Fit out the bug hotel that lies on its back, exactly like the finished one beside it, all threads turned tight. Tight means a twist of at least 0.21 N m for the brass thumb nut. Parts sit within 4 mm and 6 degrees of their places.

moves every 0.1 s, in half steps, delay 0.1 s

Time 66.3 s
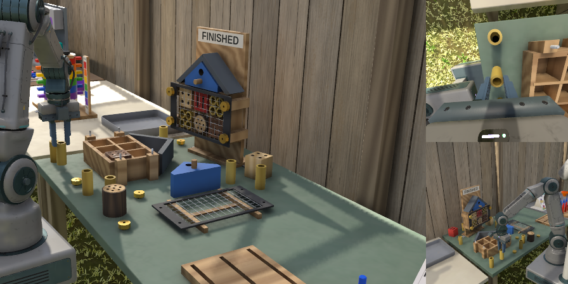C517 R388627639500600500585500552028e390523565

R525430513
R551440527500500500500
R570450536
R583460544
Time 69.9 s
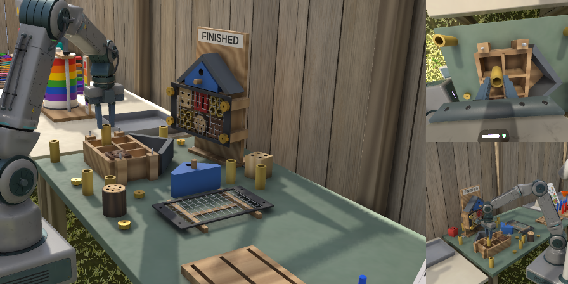C517 R419619656501600500585499552028e402528575

R503540500
R500542500
R500536500
R501528499
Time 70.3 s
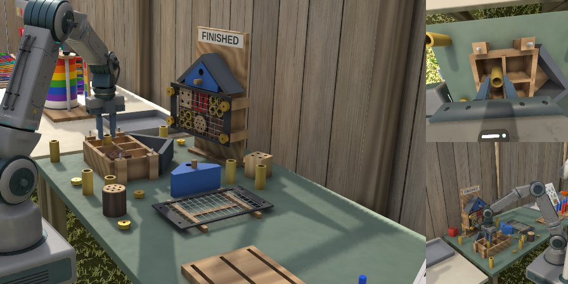C517 R419628656501600500585499552028e404530578

R501518499
R500510500
hold
hold
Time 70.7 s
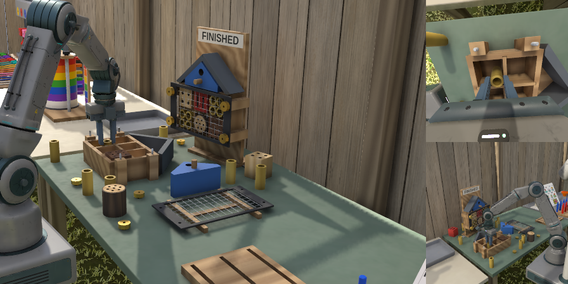C517 R420632656501600500585499552028e405531580

hold
R500500500500500500510
R500500500500500500505
hold
hold
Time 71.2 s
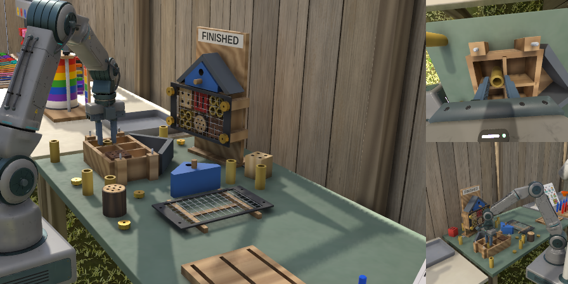C517 R420632656501600500585499552033e405531580

R501494499
R501486499
R497470500
R493454501
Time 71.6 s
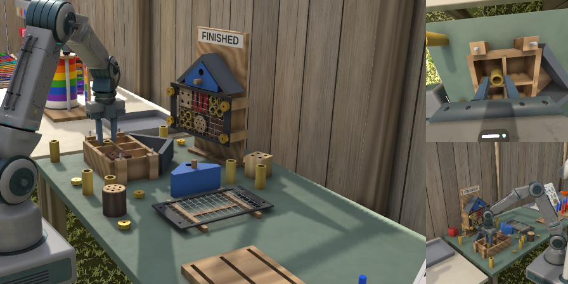C517 R420630656501600500585499552033e404531579

R480450502
R459458502
R432470505500500500515
R411482505
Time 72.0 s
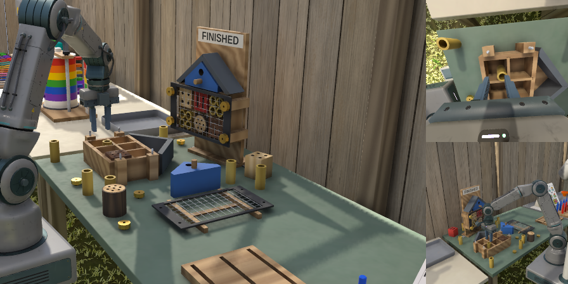C517 R413620656501600501585498552033e401528576

R401492506499500501500
R396498507
R402506508500500503500
R411514505
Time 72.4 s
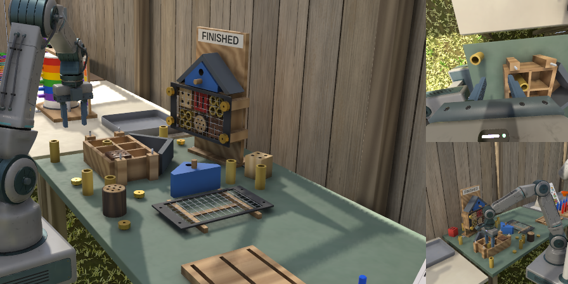C517 R392619658501600500585499552048e395527576

R429522505
R450530502
R472530501
R487524501
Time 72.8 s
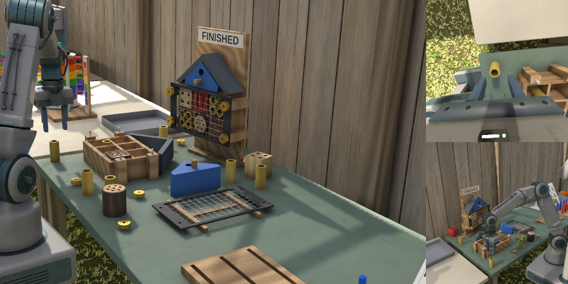C517 R378624658500600500585500552048e392528579

R497516500
hold
hold
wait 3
R500506500
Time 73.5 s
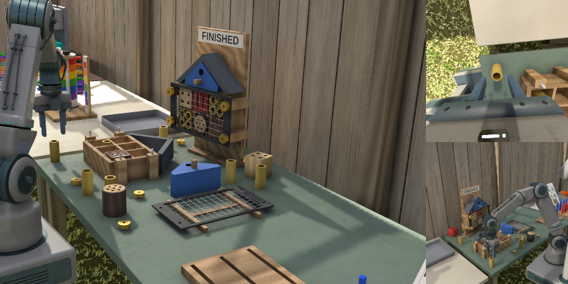C517 R378627659500600500585500552048e392529581

R500514500
R499524499
R499530499
R500524500
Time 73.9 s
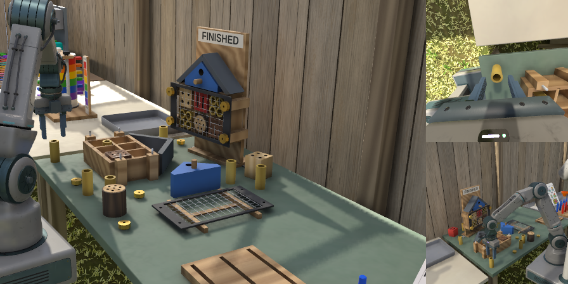C517 R377629658500600500585500552048e392530582

R500516500
R500508500
hold
hold
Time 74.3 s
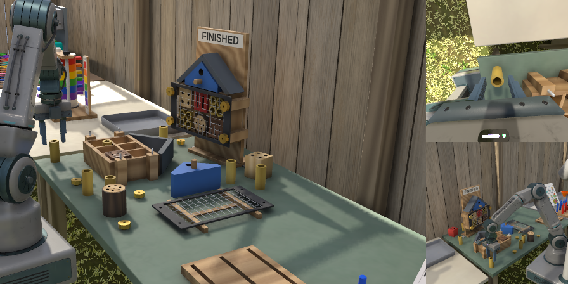C517 R377633659500600500585500552048e392531584

R501500499500500500475
hold
hold
hold
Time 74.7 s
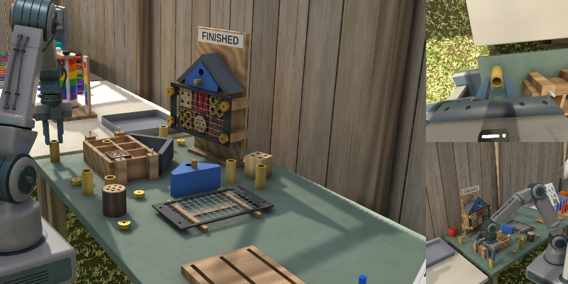C517 R377634658500600500585500552028e393531584

hold
R500498500500500500494
hold
R500500500
hold
R500498500
R500488500
R500476500
R503454500
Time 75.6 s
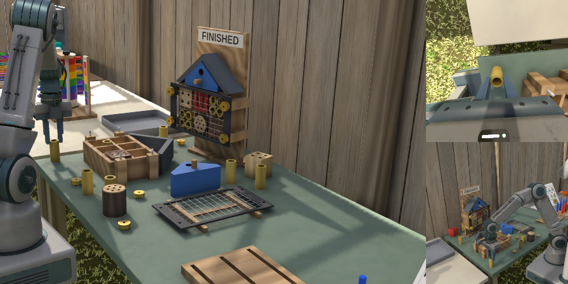C517 R377632659500600500585500552028e392530584

R508432500
R525420501
R547422504
R570434506
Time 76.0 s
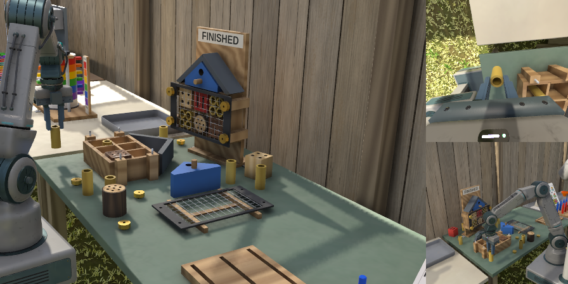C517 R380620659500600500585500552028e392528578

R589446509
R599460511
R599472511
R590488510
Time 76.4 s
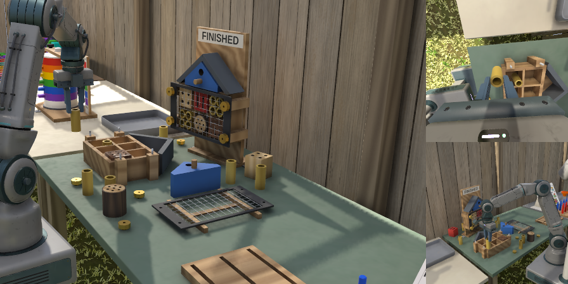C517 R397607661500600500585500552028e396527575

R577502508
R554520506
R532532503
R515530502
